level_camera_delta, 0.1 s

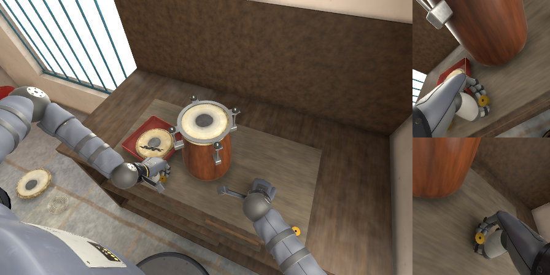R 135 761 300, 0 100 0, 42 0 91, 22, tips 15 27 125, 24 63 126, 6 64 125, -10 40 66, -21 39 60. L -197 761 383, 0 100 0, -42 0 -91, 22, tips 15 -26 124, 23 -65 125, 6 -63 126, -10 -40 66, -21 -39 60. Base. Camera 789, -3 80 60, 100 4 0

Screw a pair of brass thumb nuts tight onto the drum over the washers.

R500499500500500500485t502510497i499497498m500497499r500500498l500500498 L500499500500500500485t500499500i501502500r500500500l500500500 B500500500
